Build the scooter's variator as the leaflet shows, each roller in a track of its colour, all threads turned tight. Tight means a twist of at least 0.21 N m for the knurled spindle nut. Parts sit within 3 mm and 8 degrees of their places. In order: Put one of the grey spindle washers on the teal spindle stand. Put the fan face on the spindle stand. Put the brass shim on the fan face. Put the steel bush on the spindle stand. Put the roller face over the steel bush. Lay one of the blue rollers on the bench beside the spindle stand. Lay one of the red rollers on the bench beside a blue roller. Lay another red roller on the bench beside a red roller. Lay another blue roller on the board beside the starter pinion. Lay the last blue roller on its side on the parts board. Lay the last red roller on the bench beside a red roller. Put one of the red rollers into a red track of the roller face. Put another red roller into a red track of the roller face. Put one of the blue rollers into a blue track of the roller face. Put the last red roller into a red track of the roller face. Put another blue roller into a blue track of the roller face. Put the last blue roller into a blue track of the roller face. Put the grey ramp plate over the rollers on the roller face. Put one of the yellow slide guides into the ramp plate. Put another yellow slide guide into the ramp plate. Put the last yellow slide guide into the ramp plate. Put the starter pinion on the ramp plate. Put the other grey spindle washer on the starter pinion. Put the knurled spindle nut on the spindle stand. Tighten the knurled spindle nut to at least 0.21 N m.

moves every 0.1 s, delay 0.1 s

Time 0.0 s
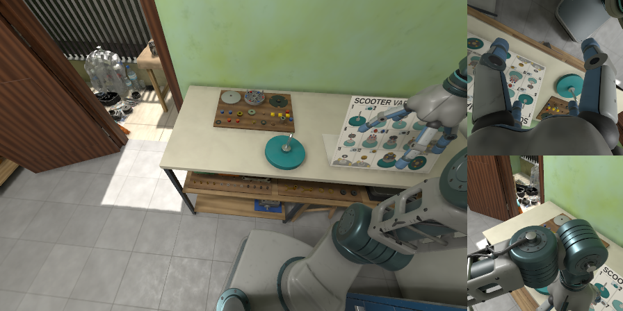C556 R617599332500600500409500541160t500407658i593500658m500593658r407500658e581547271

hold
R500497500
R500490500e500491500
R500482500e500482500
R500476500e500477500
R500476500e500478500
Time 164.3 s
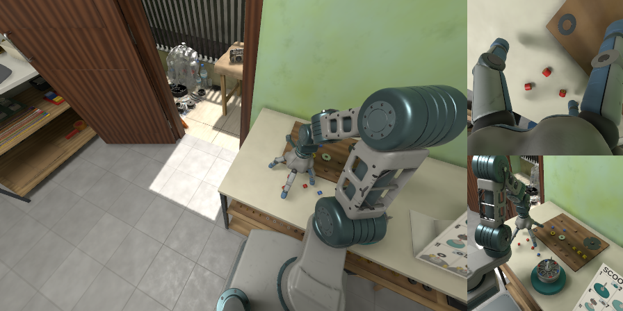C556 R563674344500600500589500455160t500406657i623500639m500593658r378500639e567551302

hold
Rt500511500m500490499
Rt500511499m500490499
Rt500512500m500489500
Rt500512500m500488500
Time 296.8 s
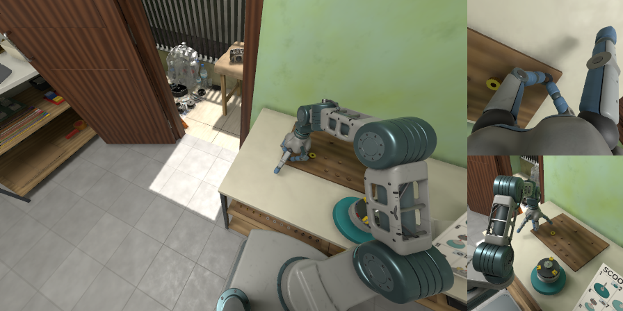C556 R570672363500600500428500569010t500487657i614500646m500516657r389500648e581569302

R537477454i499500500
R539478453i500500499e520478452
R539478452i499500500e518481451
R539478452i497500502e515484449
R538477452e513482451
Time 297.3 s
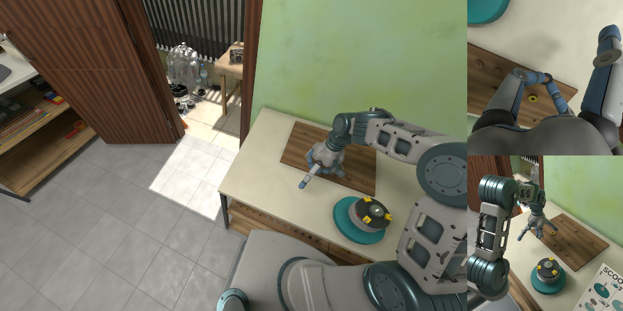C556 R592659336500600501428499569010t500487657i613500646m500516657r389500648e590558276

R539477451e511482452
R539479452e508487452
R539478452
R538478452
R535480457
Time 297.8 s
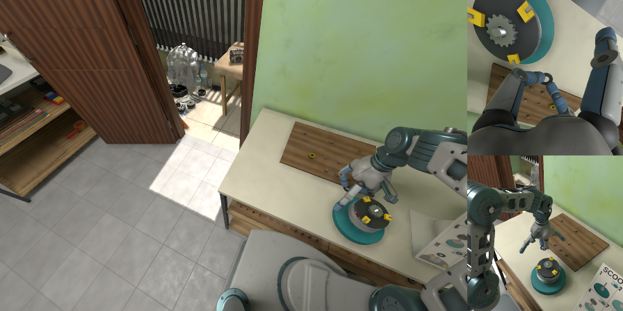C556 R612648311500600501428499569010t500487657i611500648m500516657r389500648e594551250

R532482461
R527485467
R521490474
R512499486
R505506495
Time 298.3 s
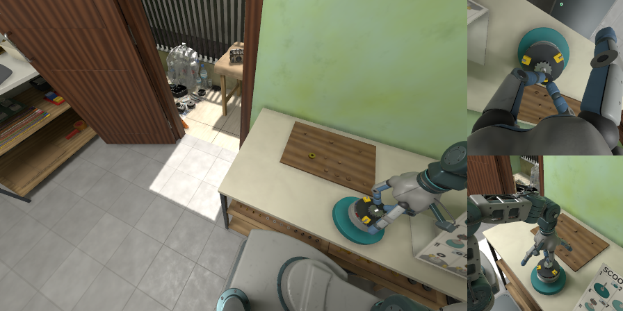C556 R622643298500600501428499569010t500487657i611500648m500516657r389500648e593549238

R501506499
R500502500
hold
hold
hold
hold
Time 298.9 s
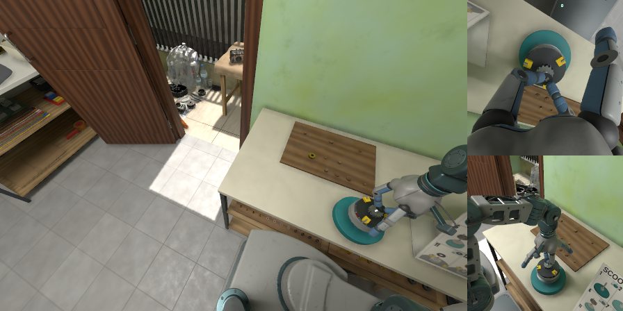C556 R623644297500600500428500569010t500487657i611500648m500516657r389500648e594549238

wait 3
R501503500
R501507500
R501508500
R500506499
R500504499
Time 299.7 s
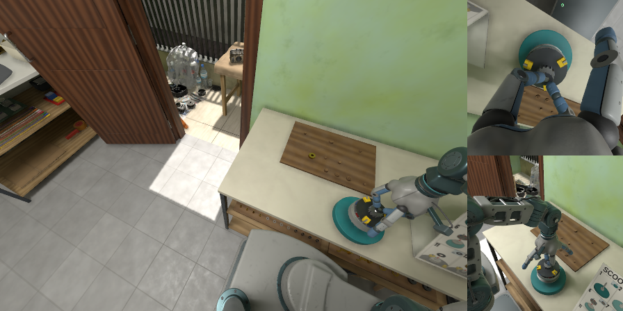C556 R623647297500600500428500569010t500487657i611500648m500516657r389500648e594549239

hold
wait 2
Rt500502499i501500499m500496498r499500499
Rt500498499i506500496m500499499r494500496
Rt500494500i510500493m500503500r490500492
Rt500493500i510500492m500504500r490500492
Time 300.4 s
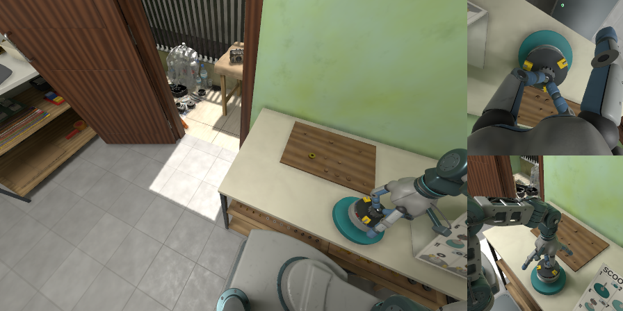C556 R623647297500600500428500569012t500485657i617500644m500516657r384500645e594549240

Ri507500494r492500493
Rt500498500
Rr498500498
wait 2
Rt500496502i499500501m500504502r501500502
Rt500479506i492500506m500522506r508500507
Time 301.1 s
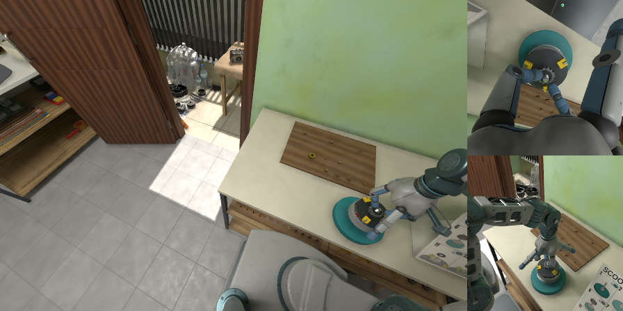C556 R623647297500600500428500569022t500479658i624500639m500520657r376500638e594549240

Rt500456506i481500513m500548506r519500514
Rt500441500i474500516m500562500r526500516
Rt500452495i478500513m500553495r523500513
Rt500470493
Rm500515495
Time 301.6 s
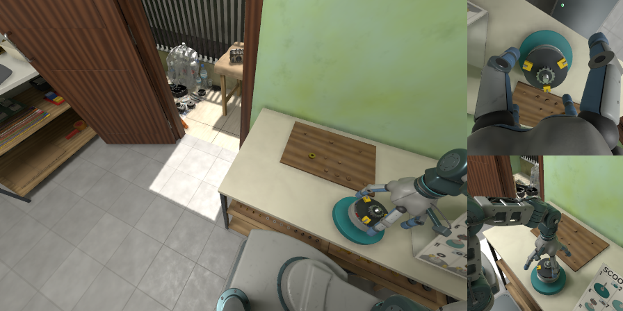C556 R623647297500600500428500569151t500415660i598500656m500584661r402500656e594549240

hold
Ri499500500m500502499
R499498503t500512500i488500500m500489500r512500500
R497496507i488500500m500488500r512500500
R494499517500499500500t500511500i489500500m500489500r511500500
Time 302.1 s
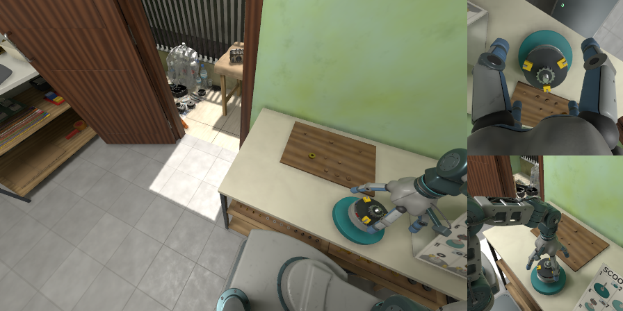C556 R622646298500600500428500569149t500417658i585500658m500585658r415500658e594549240

R488506532500498500500t500511499i490500499m500490499r511500499
R483512546500497500500t500512500i490500500m500489500r511500500
R480516554500496500500t500512500i490500500m500489500r511500500
R479517557500496500500t500512500i489500500m500489500r512500500
R479517558500496500500t500512500i489500500m500489500r511500500e502516550
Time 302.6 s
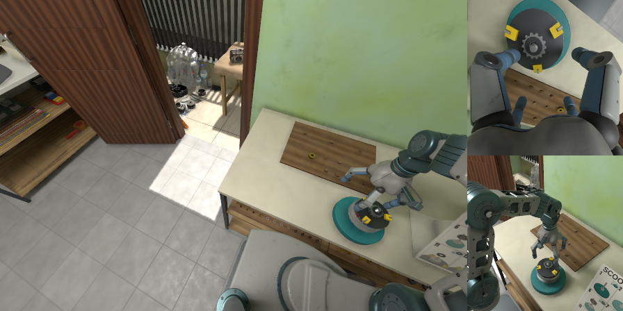C556 R615652319500600499425500566120t500432658i572500658m500571658r429500658e597553261

R479517558501496500500t500512500i489500500m500489500r511500500e500520551
R478517558501496500500t500512500i489500500m500489500r511500500
R479517558501496500500t500512500i489500500m500489500r512500500
R479517558501496500500t500512500i489500500m500488500r512500500
R480516555501496500500t500512500i488500500m500488500r512500500
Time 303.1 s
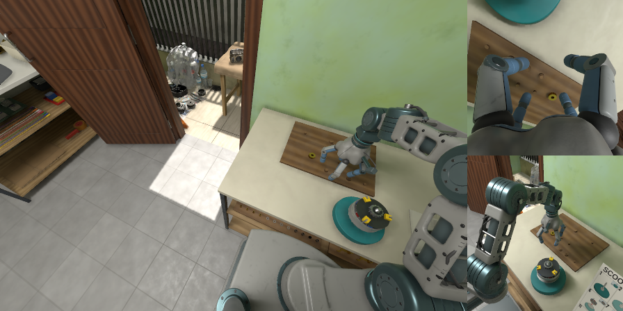C556 R603661352499600499420500560080t500454658i554500658m500553658r448500658e596564289

R481515551501496499500t500512500i488500500m500488500r512500500
R485516541t500511500i487500500m500487500r513500500
R489517530501498500500t500505500i487500500m500487500r513500500
R494516518t500503499i494500499m500495499r505500499
R498513507t500513495i482500493m500482493r518500493
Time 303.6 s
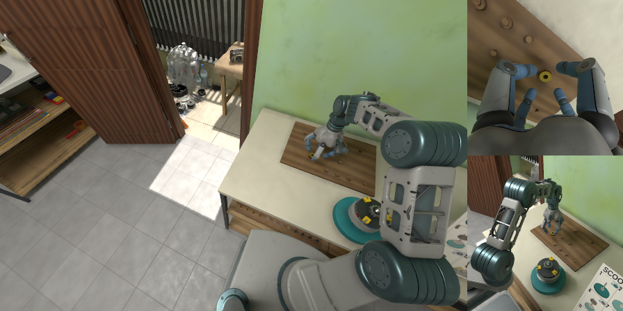C556 R595670372500600499417500556049t500467657i536500658m500535658r465500658e592574307

R500508501t500503499i494500498m500495498r505500498
Rt500508497i484500495m500484495r515500495
Rt500494503i504500503m500504503r495500503
Rt500501500i498500500m500497500r503500500
Rt500494502i507500503m500508503r492500503
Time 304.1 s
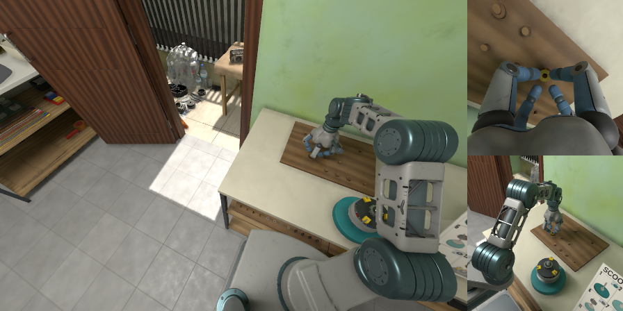C556 R595672372500600500417500556034t500473656i526500655m500525655r475500655e592575308

Rt500496501i505500502
Rr494500502
hold
hold
hold
R500505500500503500500
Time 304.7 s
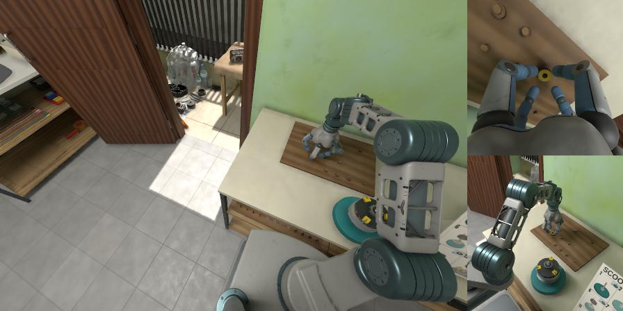C556 R595672372500600500417500556044t500469657i531500657m500531657r469500657e592574308

R500509500500506500500
R500513500500506500500e501510502
R500514500500505500500e501510501
R500512500e500505504
R500508501e500503503
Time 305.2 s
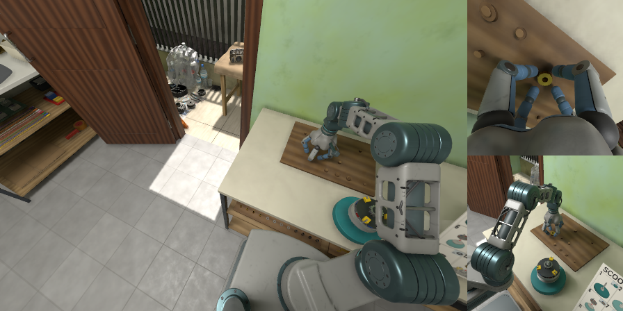C556 R595678372500600500422500563044t500468657i531500657m500531657r469500657e592578310

R500504501
hold
hold
hold
Rt500504500i495500500m500496500r504500500
hold
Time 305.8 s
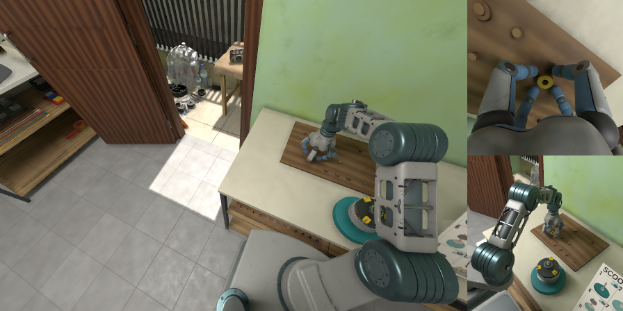C556 R595679372500600500422500563044t500469657i531500657m500531657r469500657e593578310

Rt500504500i495500500r505500500
Rt500504500i495500500m500496500r505500500
Rt500504500i495500500r504500500
Rt500504500i495500500m500496500r505500500
Rt500504500i495500500m500496500r505500500
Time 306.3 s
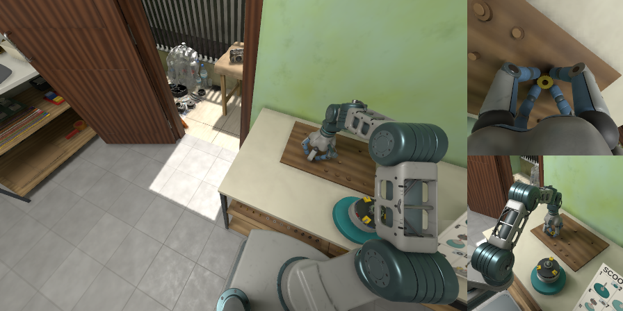C556 R595679372500600500422500563031t500475657i524500657m500525657r475500657e593578310

Rt500504500i500500499r499500500
Rt500501500i498500499m500500501r502500499
Rt500504498i492500497m500494498r508500497
Rt500507496i486500494m500488494r514500494
Rt500509495i483500492m500484492r516500492
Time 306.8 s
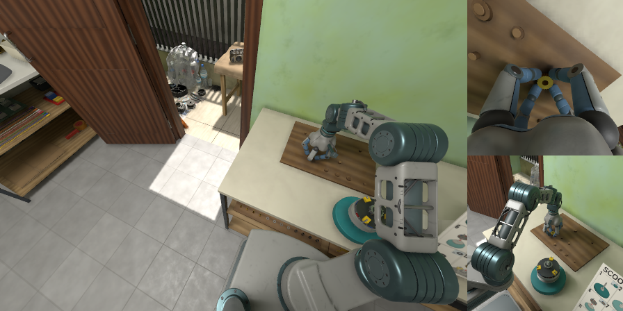C556 R595679372500600500422500563027t500478657i522500658m500523658r477500657e593578310

Rm500486493
Rr515500493
hold
Rt500508497
hold
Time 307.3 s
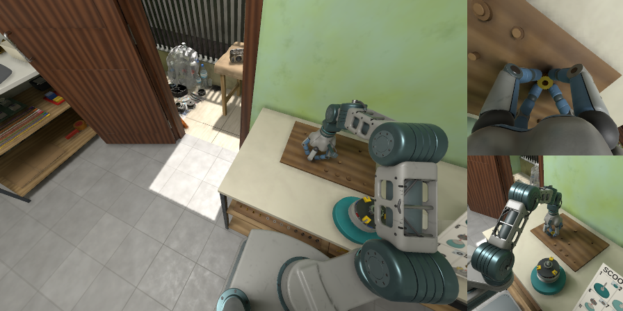C556 R595679372500600500422500563025t500478656i522500657m500522657r478500657e593578310

R500499500
R500493499
R501486497500499500500
R505481486500493500500
R511478472500485500500
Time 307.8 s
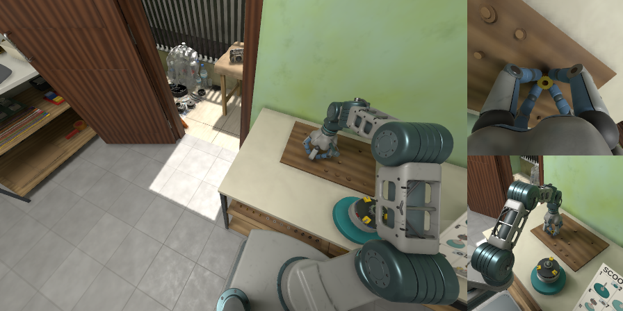C556 R597673368500600500418500557025t500478657i522500657m500522657r478500657e593575306

R516475458500478500500
R518474451500474500500
R519474447500472500500
R519475446499471500500
R519475446499471500500
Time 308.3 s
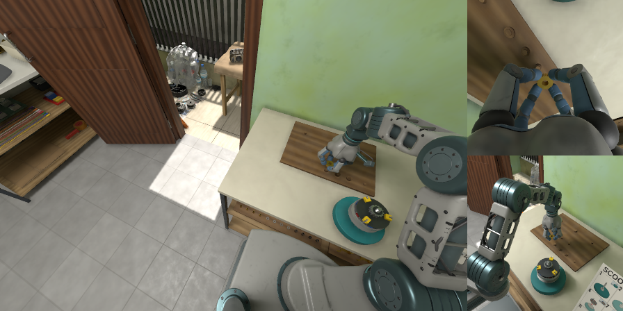C556 R605661345500600501401500517025t500478657i522500657m500522657r478500657e597561282

R519475447499472500500
R520474447499472500500
R520474447499471500500
R519475448499472500500
R518476449499473500500
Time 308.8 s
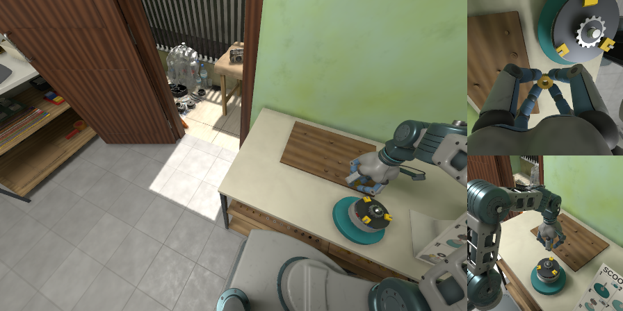C556 R616647314500600501408501461025t500478657i522500657m500522657r478500657e596551254

R517479454499476500500
R514483461499479501500
R511492471499483501500
R508501479499488500500m500486493r514500494
R504507489499494500500
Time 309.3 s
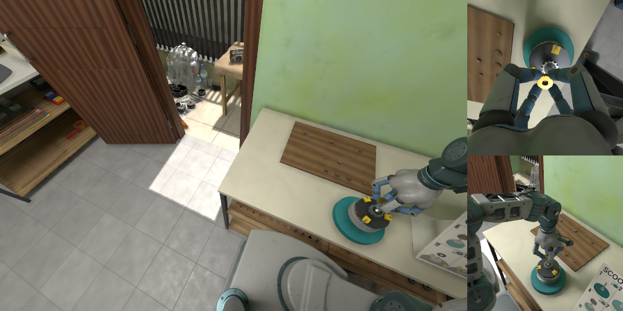C556 R622642298500600500424500436025t500478657i522500657m500522657r478500657e593549238

R502508496
hold
R500502500
hold
hold
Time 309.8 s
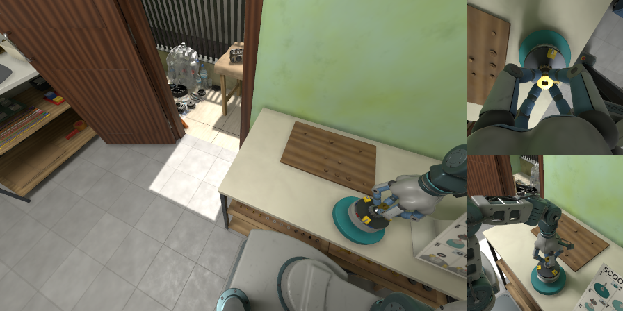C556 R623644297500600500424500435025t500478657i522500657m500522657r478500657e594549239

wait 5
R500502500
R500506500
R500508500
R500507500
R500505500
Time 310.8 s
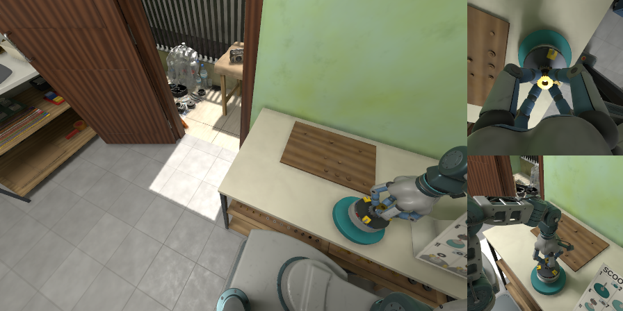C556 R623647297500600500424499435025t500478657i522500657m500522657r478500657e594549240

R500505500500504499500
R500503500500524499500
R500501500500546500500
R500502500500558500500
R500502500500561500500
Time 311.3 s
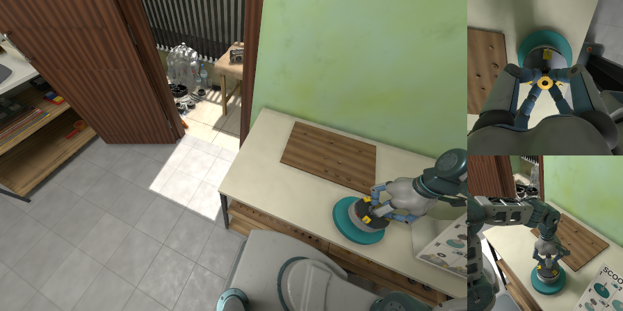C556 R623648297500600500401500484025t500478657i521500657m500522657r478500657e594549240

R500501501500561500500e501502499
R500502501500560500500
R500501500500560500500
R500502501500561500500m501485493
R500502501500561500500m501485493
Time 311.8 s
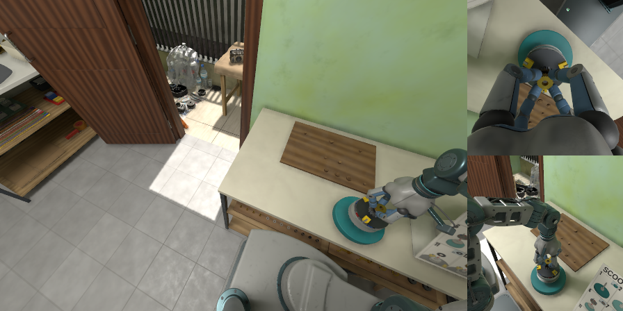C556 R623648297500600500432500573025t500478657i522500657m500522657r478500657e594549240

R500501500500561500500m501485493
R501501501500561500500i485501494m501485493
R501502500500561500500e500503499
R501502500501561500500
R501501500501560500500
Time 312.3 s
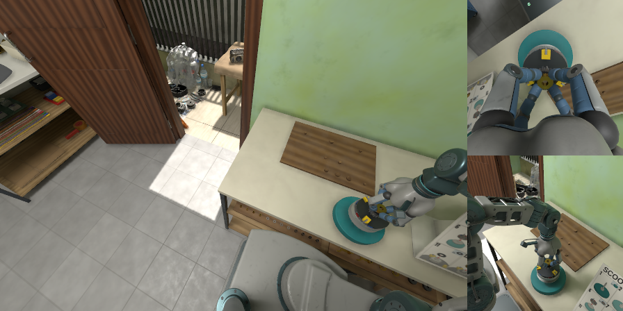C556 R623647297500600500534500594025t500478657i522500657m500522657r478500657e594549240

R501502500500560500500
R501502500500561500500
R501501500500561500500
R501501500500561500500
R500502500500561500500
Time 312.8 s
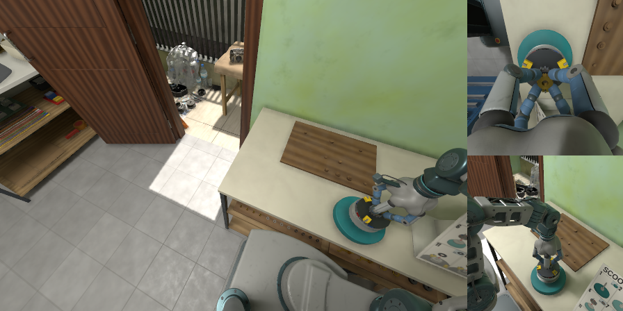C556 R623647297500600500600500502025t500478657i521500658m500522657r478500657e594548240

R500502500500561500500e501502499
R501501500500561500500
R500501500500561500500
R500502500500561500500
R500501500500560500500
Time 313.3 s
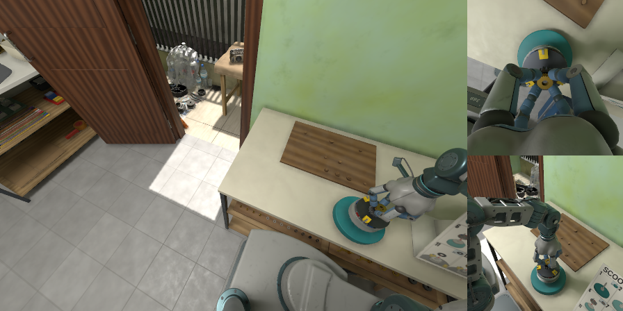C556 R623648297500600500556500417025t500478657i521500658m500522657r478500657e594549240

R500501500500560500500
R500502500500556500500
R500501500500536500500
R500501500500514500500
hold
